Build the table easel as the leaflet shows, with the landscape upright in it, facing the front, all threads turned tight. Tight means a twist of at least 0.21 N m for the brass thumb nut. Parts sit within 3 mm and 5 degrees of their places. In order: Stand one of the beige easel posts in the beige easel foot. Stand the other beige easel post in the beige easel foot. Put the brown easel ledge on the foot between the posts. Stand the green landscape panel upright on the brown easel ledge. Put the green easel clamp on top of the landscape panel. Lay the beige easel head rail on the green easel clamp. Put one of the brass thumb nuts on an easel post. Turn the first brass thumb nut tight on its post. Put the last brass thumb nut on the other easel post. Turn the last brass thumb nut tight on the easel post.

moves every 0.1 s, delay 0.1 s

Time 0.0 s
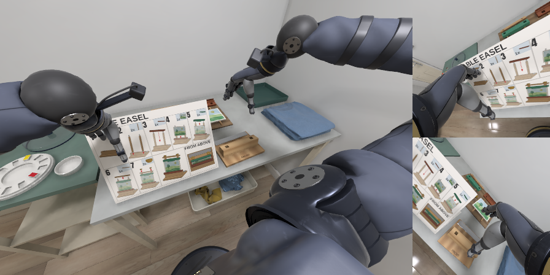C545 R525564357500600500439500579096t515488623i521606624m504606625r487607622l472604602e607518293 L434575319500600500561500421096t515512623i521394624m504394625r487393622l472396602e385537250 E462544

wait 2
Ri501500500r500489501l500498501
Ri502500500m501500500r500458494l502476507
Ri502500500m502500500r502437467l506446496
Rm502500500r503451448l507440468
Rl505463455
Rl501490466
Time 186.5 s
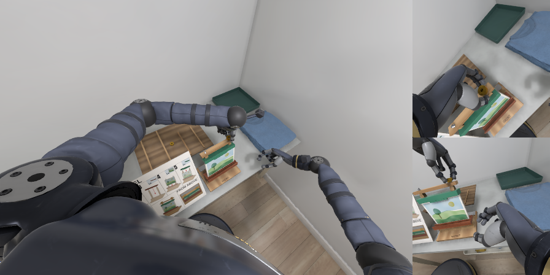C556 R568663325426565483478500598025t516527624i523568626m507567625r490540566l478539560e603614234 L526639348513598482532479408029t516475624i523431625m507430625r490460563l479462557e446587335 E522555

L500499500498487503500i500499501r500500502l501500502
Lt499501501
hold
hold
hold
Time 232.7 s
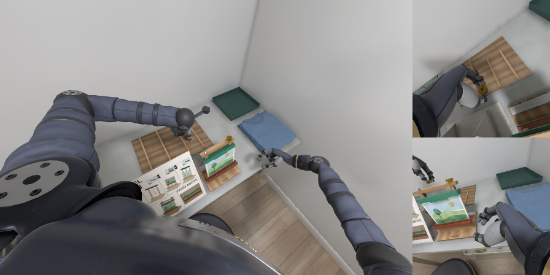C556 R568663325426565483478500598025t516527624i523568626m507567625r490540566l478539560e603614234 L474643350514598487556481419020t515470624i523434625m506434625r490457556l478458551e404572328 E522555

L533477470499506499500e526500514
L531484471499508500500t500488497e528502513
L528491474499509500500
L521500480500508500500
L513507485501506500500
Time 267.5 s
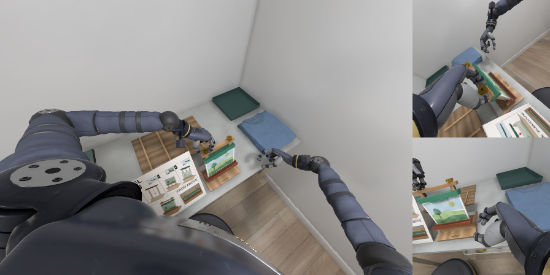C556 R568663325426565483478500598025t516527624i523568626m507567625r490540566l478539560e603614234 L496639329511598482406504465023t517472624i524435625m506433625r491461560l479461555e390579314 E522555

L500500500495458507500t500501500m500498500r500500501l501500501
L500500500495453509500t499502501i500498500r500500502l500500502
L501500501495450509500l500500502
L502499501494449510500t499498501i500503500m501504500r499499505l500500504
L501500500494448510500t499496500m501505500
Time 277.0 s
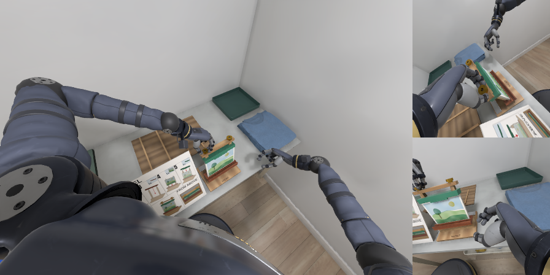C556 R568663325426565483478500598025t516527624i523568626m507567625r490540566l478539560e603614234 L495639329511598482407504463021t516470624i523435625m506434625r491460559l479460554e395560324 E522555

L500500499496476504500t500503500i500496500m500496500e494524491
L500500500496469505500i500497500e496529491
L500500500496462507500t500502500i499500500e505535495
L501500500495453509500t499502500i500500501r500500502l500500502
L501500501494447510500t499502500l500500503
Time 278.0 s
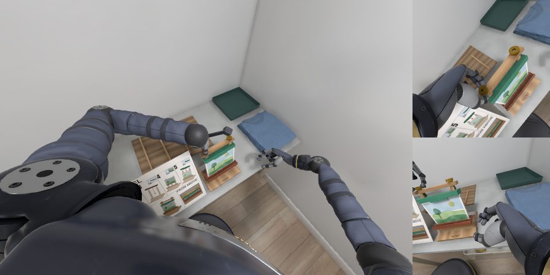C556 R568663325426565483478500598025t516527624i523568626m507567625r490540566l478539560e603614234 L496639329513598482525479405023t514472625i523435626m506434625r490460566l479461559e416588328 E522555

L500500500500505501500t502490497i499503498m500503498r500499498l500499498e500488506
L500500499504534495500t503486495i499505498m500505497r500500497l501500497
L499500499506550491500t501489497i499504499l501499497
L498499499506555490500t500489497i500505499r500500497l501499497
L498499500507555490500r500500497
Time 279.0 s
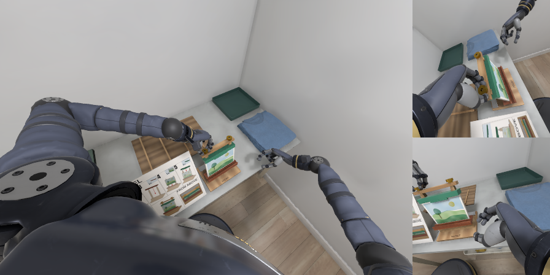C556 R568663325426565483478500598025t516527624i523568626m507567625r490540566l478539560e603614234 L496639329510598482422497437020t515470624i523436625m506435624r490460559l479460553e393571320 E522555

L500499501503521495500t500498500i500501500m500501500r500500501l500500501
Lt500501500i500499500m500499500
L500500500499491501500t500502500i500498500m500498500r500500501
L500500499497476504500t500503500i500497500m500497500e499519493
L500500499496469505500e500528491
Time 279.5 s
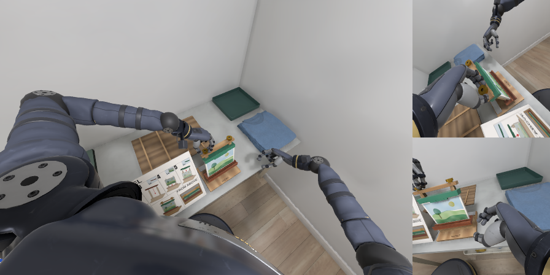C556 R568663325426565483478500598025t516527624i523568626m507567625r490540566l478539560e603614234 L495639329511598482409503459023t516472624i523434625m506433625r490459559l478459554e392567320 E522555

L500500500495462507500i500499500e508533495
L501499501495453509500t500501500
L502499501494447510500m500501500
L502500500494445510500t499499500i500499501m501500501r500500503l501501503
L502500500494445511500t499496500i500503500m501504500r500500507l501502506
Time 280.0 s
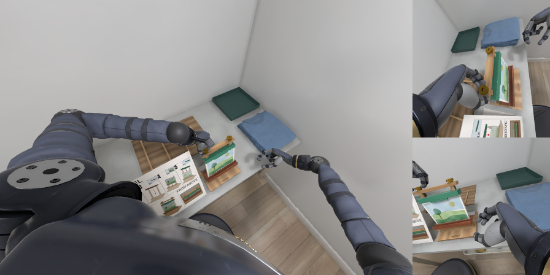C556 R568663325426565483478500598025t516527624i523568626m507567625r490540566l478539560e603614234 L496639329512598481464487408028t516474624i523432625m506431625r490459559l478459554e400584320 E522555

L501500499493445511500i500504500m501505500e557529514
L501500499495458509500t500498500i500501500m500501500e545516511
L500500499498478506500t501494498i500501499m500501499r499500500l500499500
L500500499501505500500t502489497i499504499m499504498r500500497l500500497
L499500499503533495500t502489497l501500497
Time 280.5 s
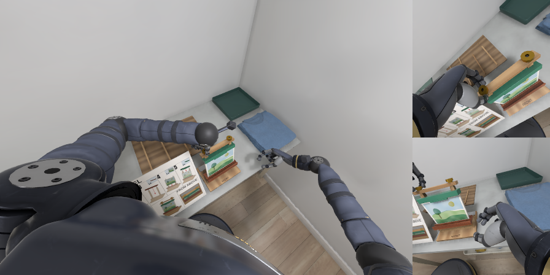C556 R568663325426565483478500598025t516527624i523568626m507567625r490540566l478539560e602614234 L496639329512598483544479413023t514471624i524434625m507433625r490460566l479461559e421596325 E522555

L498500500506550492500t501492498r500500497l501500497e452472493
L498500500507555490500t500491498i500505499r500500497l501499497
L499499500506555490500t499490497m500505498
L500500499506555490500t499489497i500506498r500500497l500500498
L500500500506550490500t499487496i499507498m500507498l500500498
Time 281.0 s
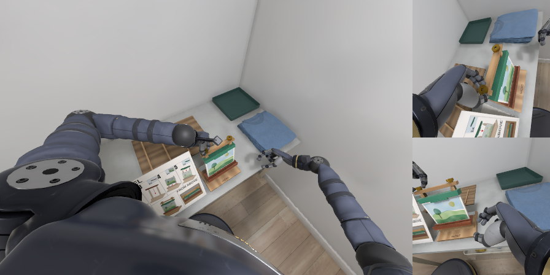C556 R568663325426565483478500598025t516527624i523568626m507567625r490540566l478539560e603614234 L496639329511598482463487408020t516470624i524435625m506434625r490460561l479460555e400584321 E522555

L499499500505541491500r500499497l500500498
L499499500504535493500l500499498e491479500
L500499501503530494500t500492498i500504499m500504499r500500499l500500499
L501499502502520495500t500498500i500501500m500501500r500501501l500500501
L500499501501506498500t500501500i500499500m500499500
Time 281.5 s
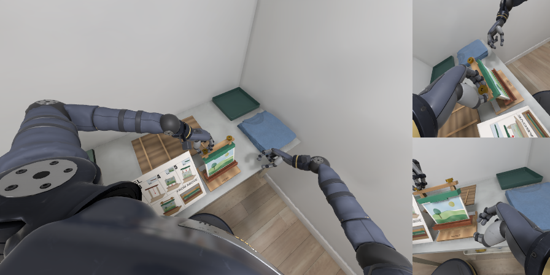C556 R568663325426565483478500598025t516527624i523568626m507567625r490540566l478539560e603614234 L495639329511598482409502458020t515470624i524435625m506434625r490459557l479460552e391572318 E522555

L500500499498488502500t500502500i500497500m500497500
L500500499496474505500t500503500i500497500m500496500
L500500499496467506500t500502500
L501500500496459507500
L502499500495452508500t500502500m500501500r500500502l500500502
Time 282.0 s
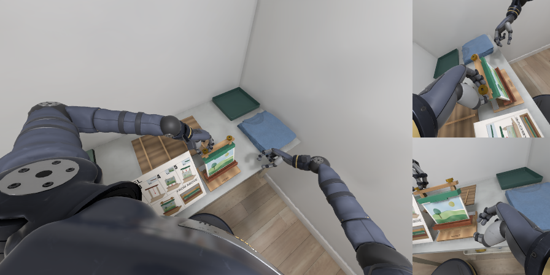C556 R568663325426565483478500598025t516527624i523568626m507567625r490540566l478539560e603614234 L495639329511598482423497437027t515473624i524432625m506430625r490460559l479460553e392575318 E522555

L501499501494449509500m500501500
L501500500494448510500t500502500i500499500
L501501500494447511500m500499500r500500502l500500502
L501500499494449511500t500501500e554528513
L501500498495464508500t500501500r500500502
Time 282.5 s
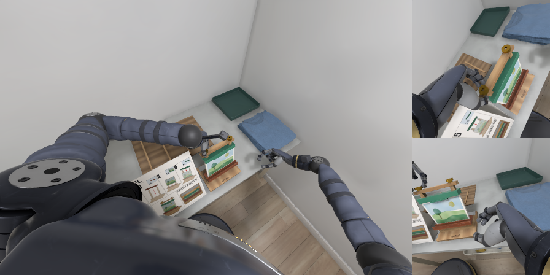C556 R568663325426565483478500598025t516527624i523568626m507567625r490540566l478539560e603614234 L496639329513598482507481402030t515475624i524431625m506431625r490460561l478460555e411591323 E522555

L501499499498482504500r500500502l500500502e521504506
L499500499499494502500r500500502
Lr500500502
Lr500500502l501501502
L501500500
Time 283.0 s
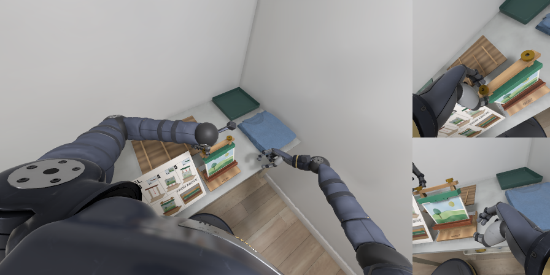C556 R568663325426565483478500598025t516527624i523568626m507567625r490540566l478539560e603614234 L496639329512598483542479411031t515476624i524431625m506430625r490460564l478460558e421595326 E522555

hold
hold
hold
hold
hold
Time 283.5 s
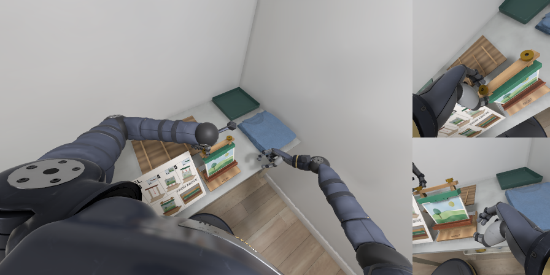C556 R568663325426565483478500598025t516527624i523568626m507567625r490540566l478539560e603614234 L496639329512598483541479411031t515476624i524431625m506430625r490460566l479461560e421595326 E522555

hold
L500500500500503500500t500496500i500504500m500505500
L500501500500505499500
L499501500501505499500t500496500i500504500m500505500
L499500500501505499500t500496500i500504500m501505500
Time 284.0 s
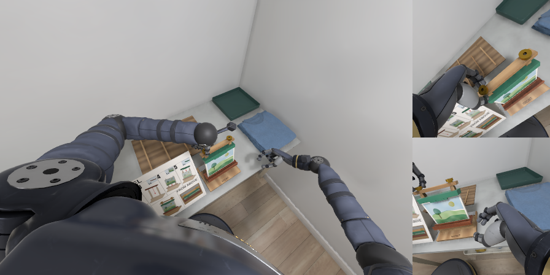C556 R568663325426565483478500598025t516527624i523568626m507567625r490540566l478539560e603614234 L496639329512598482537479409024t515473624i524434625m506434625r490460566l479461560e420594326 E522555

L500500500501505499500t500501500i500504500m501500500
L500500500500505499500t500496499i499502500m500502499
L500500500500506499500t501484496i499505498m499507497r500499498l500499498
L500500500501508499500t502474491i498510496m499512495r500500497l501500497
L500500500502515497500t502473489i498513495m499513494l501500497
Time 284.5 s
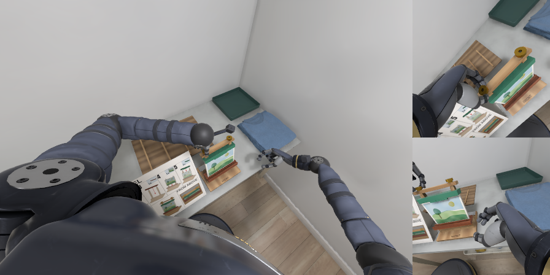C556 R568663325426565483478500598025t516527624i523568626m507567625r490540566l478539560e603614234 L496639329512598482527479406020t516471624i524436625m506436625r490460565l479461558e417593326 E522555

L500499500503522495500t502473490i498514496m500514494r500500497l501500497e477486497
L499499500503526495500t501474490r500500497
L499499500503528495500l500500498
L499500500504528495500r499500497l500500498
L499499500504525495500
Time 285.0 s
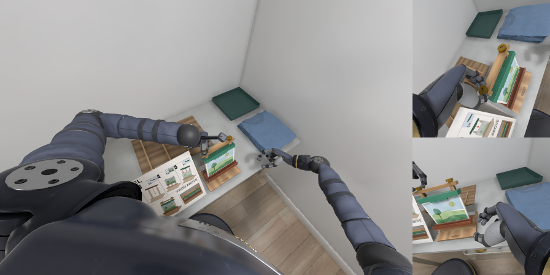C556 R568663325426565483478500598025t516527624i523568626m507567625r490540566l478539560e603614234 L496639329511598482483484403019t516470624i524437625m507436625r491460560l479461555e407587323 E522555

L499499500502516496500i498512496r500499497l500499498
hold
hold
Lt500481494i499509497m499511496r499499499l500499499
Lt499482494m499510496
Lr500499499l500499499
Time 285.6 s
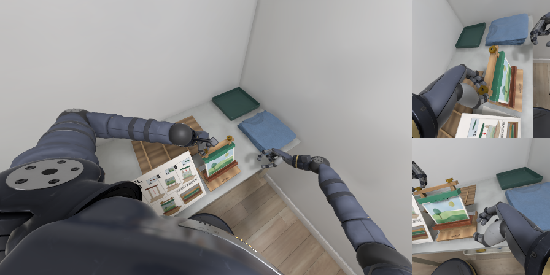C556 R568663325426565483478500598025t516527624i523568626m507567625r490540566l478539560e603614234 L496639329512598482464488408019t516470624i524437625m506436625r490459557l479459552e399583321 E522555

Li498508497r500498499
hold
hold
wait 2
L499499500501512498500
L499499500503525496500
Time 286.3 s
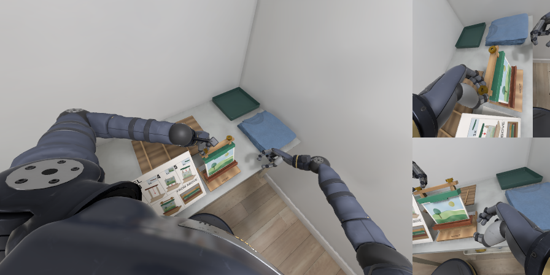C556 R568663325426565483478500598025t516527624i523568626m507567625r490540566l478539560e603614234 L496639329512598482462488408019t515470624i523437625m506436625r490457556l478458551e399583321 E522555

L499499500504529495500t500480494i499509498m500511496e482481493
L499499500503528495500t501478492i499511497m500512495
L499500500503526495500t501475491i499512496m500514494
L499500501503522495500t501474490i498513495
L499499501502513497500i498512496
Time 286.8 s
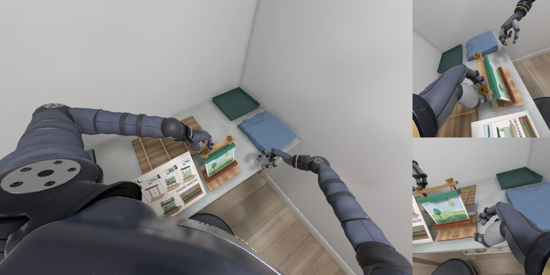C556 R568663325426565483478500598025t516527624i523568626m507567625r490540566l478539560e603614234 L495640329511598482422498437018t516470624i524437625m506436625r490457556l478458551e392575318 E522555

L499499501500505499500
hold
hold
L500499500501510498500
L500500500502519496500
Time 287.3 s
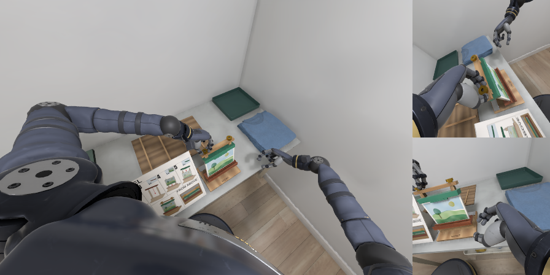C556 R568663325426565483478500598025t516527624i523568626m507567625r490540566l478539560e603614234 L495640329511598482416500445018t515470624i524437625m507436625r490457556l478458551e391574317 E522555

L499500501503521496500
L499499501503519496500
L500499501502516497500
L500499501502513497500
L500499501501508498500
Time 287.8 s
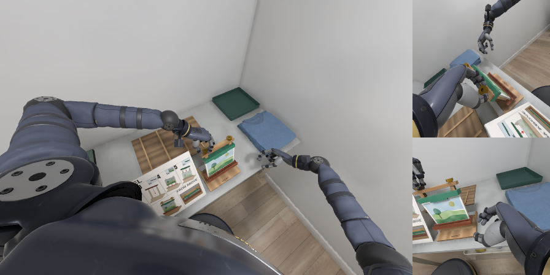C556 R568663325426565483478500598025t516527624i523568626m507567625r490540566l478539560e603614234 L495640329512598482404507474018t516470624i524437625m507436625r490457556l478458551e391570319 E522555

hold
hold
hold
L500499500500501500500t500486496i499506498m499507497
Lt500499500i500500501m500501500
L500500500499495501500t500501500i500499500m500499500
